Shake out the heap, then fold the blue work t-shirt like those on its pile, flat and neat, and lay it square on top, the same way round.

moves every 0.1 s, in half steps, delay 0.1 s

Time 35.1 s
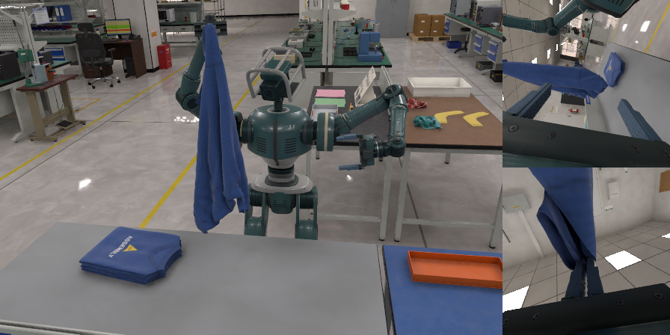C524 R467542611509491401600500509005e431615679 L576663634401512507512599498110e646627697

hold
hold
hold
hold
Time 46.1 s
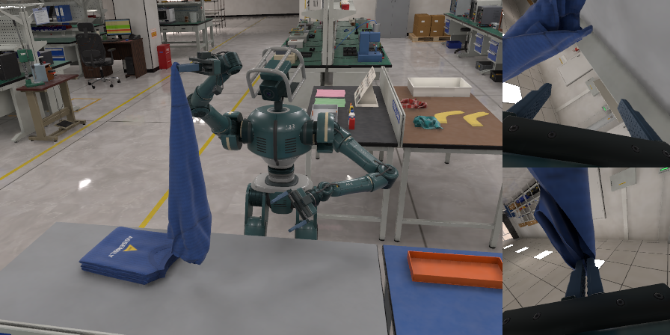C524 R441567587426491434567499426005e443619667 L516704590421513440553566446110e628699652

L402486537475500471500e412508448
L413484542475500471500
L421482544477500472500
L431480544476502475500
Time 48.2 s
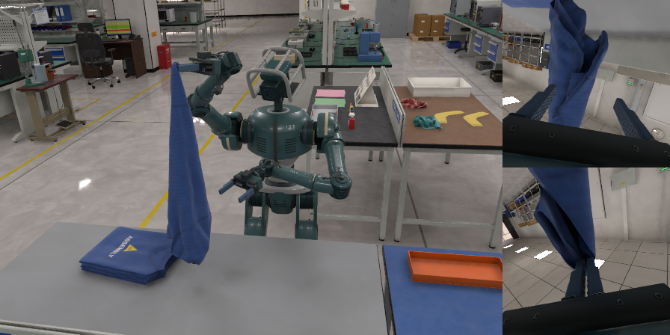C524 R441567587426491434567499426005e443619667 L472694611435519427575500433091e579697632

L472504473495480503481
L470504470495480503500e445502508
L470504470495480503480
L471502471493480504500
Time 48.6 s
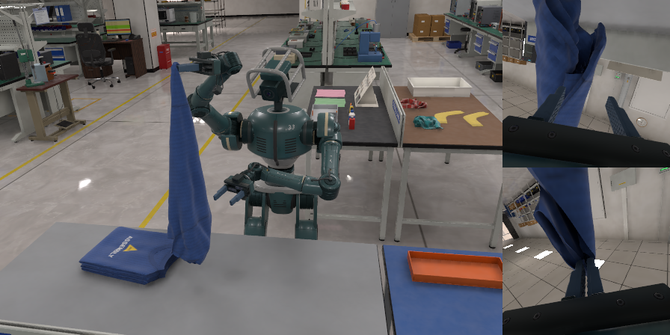C524 R441567587426491434567499425005e443619667 L465695604445515418583499445063e569698633

L472504473495480503484
L476504475495482503500
L478502478497484502494
L483502485498488501500
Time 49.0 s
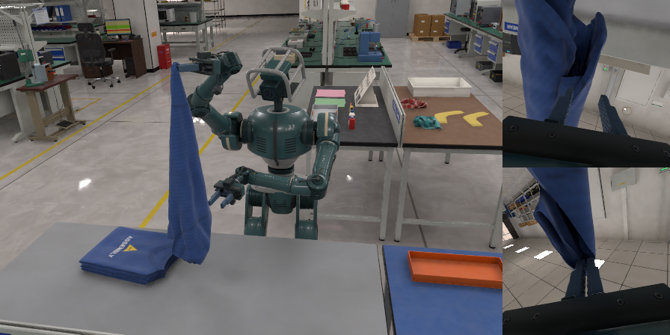C524 R441567587426491434567499425005e443619667 L459696598458510410590500457039e557699636

L489500491498494501500
L495502496498498501500
L499500498
hold
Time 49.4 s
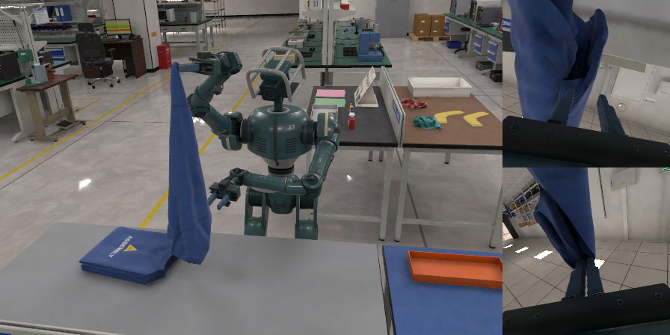C524 R441567587426491434567499426005e443619667 L457697596462509408592500462038e552699638

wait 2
L499500496
L497502492
L495502486
L493502483e494492499
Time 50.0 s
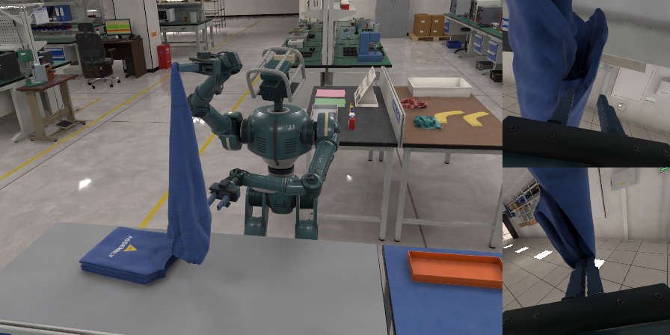C524 R441567587426491434567499426005e443619667 L457697595462509408592500462038e552699638

L492504481e492490498
L493504478500498500500
L490504475
L490502475
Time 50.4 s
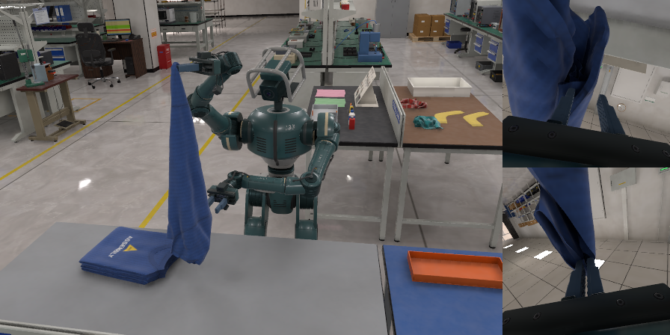C524 R441567587426491434567499425005e443619667 L455698591463509408593500462038e550697638

L493504478
L495504482
L494502487
L496500491
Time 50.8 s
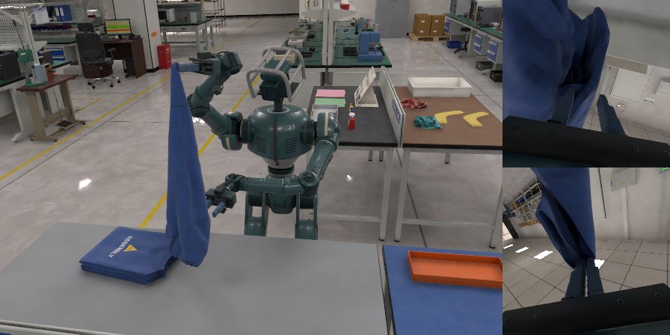C524 R441567587426491434567499426005e443619667 L454698586463509408593500463038e549697639

hold
L499500498
hold
hold
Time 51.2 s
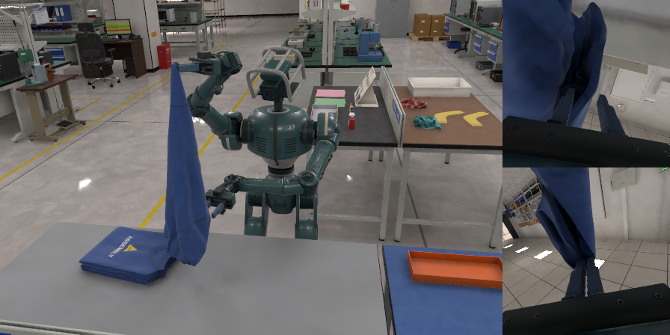C524 R441567587426491434567499426005e443619667 L453698585463509408593500463038e548696639

hold
hold
hold
hold
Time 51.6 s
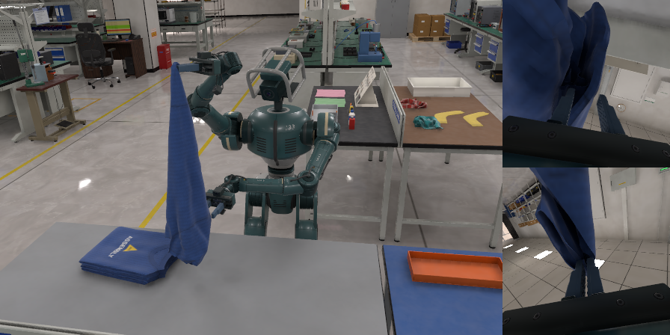C524 R441567587426491434567499426005e443619667 L453698585463509408593500462038e548696639

L500500500500500500462
hold
hold
hold
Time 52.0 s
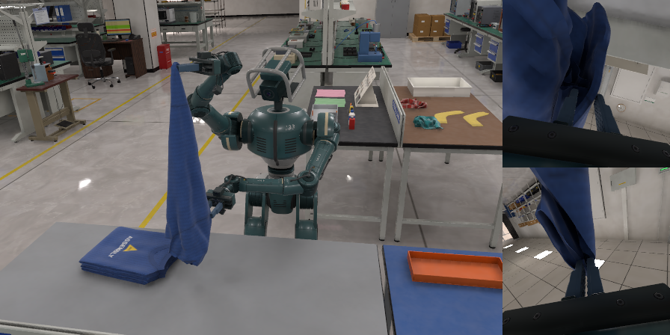C524 R441567587426491434567499426005e443619667 L453698585463509408593500462024e548696639

hold
hold
hold
hold
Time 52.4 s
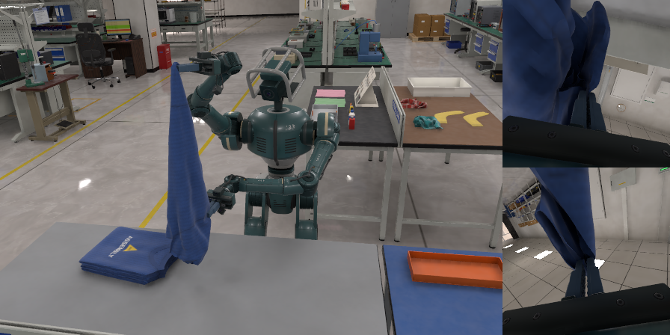C524 R441567587426491434567499426005e443619667 L453698585463509408593500463003e548696639

hold
hold
hold
hold
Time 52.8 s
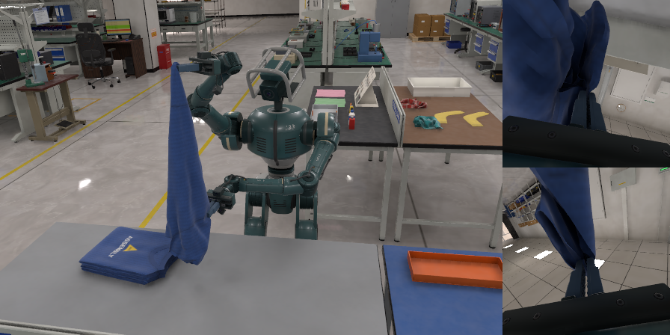C524 R441567587426491434567499426005e443619667 L453698585463509408593500462003e548696639

hold
hold
hold
hold
hold
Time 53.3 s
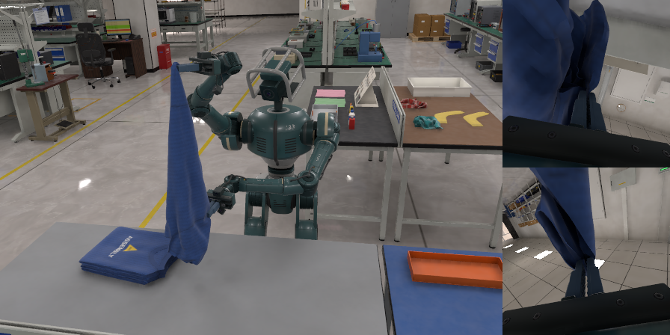C524 R441567587426491434567499426005e443619667 L453698585463509408593500462003e548696639

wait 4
R494500502500498500500 L509494499499502498500
R485500503500496500500 L519484499497502495500
R476500504500494500500 L528474498494504492500
R468500507502490499500 L537466497493506490500e547478473
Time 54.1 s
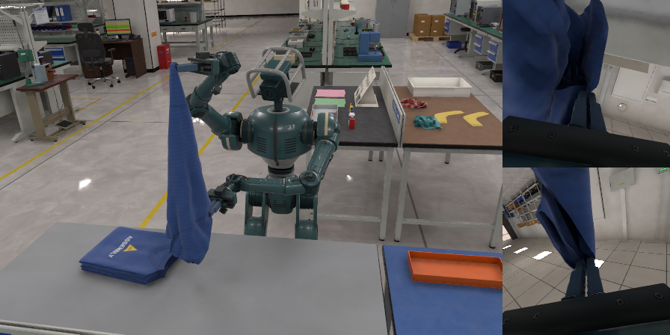C524 R439567587427491432568499427005e441620668 L455697585462508408592498462003e550696638

R463500510502488499500 L544458494493508486500
R457498512502486499500 L550452495492510484500
R456498513502484499500 L553446496492510484500
R456500513501484502500 L552444494490510482500
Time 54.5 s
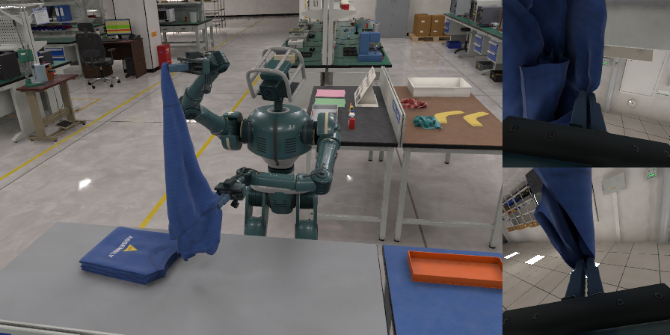C524 R431567589433493426574500433005e432622671 L464688584457508410589487456003e562691632

R457500512500484500500 L547444495489510481500e559454480
R458500514502484499500e459512528 L545442496490510482500e558450483
R458500516502484499500 L542438498490510482500e554448488
R458498516502484499500 L538436499489512481500e555446492
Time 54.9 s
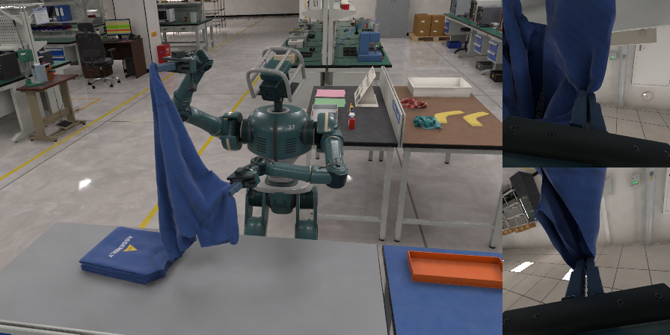C524 R422567591442494418582500442005e421626676 L475675583451507413583472451003e576682627

R458500516502482499500 L529434500488512479500e543444495
R461500517502482499500 L522430500488512479500e537440497
R461502517502482499500 L511428502487512480500e527436501
R463502517502482499500 L505428504486510483500
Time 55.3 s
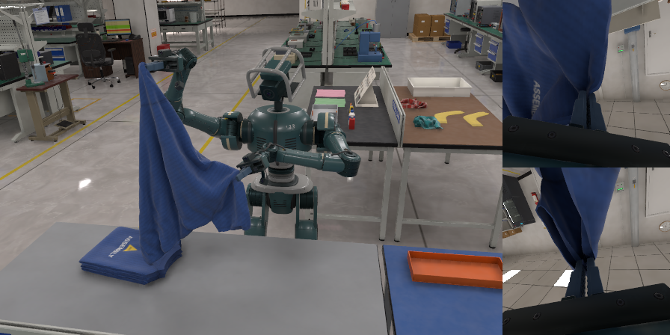C524 R413567595453496412588500453005e413630682 L482661583445508417572455447003e586669626

R465506519502482499500 L501428504484510484500
R465512519503482501500 L501426504483510482500
R466518518503484501500 L499422503484510484500
R468522521502484499500 L499422506484510487500e508442512
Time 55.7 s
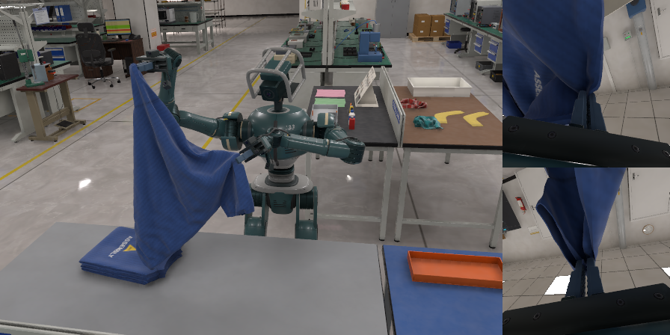C524 R405569599466498406594501466005e407634687 L482645584439506421561440448003e589657627

R470526520502484499500 L499424506484508487500
R470530520503484501500 L499424506484508484500
R471534522503484501500 L498424504484510484500
R472536523502484499500 L499422503484510487500
